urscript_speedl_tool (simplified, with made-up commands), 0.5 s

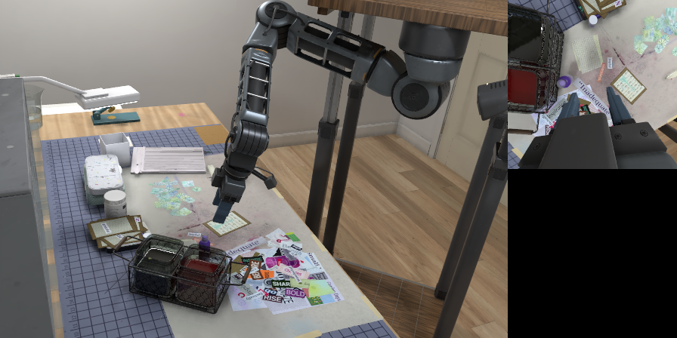R -31 710 1076, -27 96 12, -8 -15 99, 52. Camera 850, 4 48 88, 100 -8 0

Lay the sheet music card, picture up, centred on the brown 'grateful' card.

speedl(in_tool([-0.040, 0.135, 0.078, 0.03, -0.90, -0.76]), a=5)
rq_move(114)
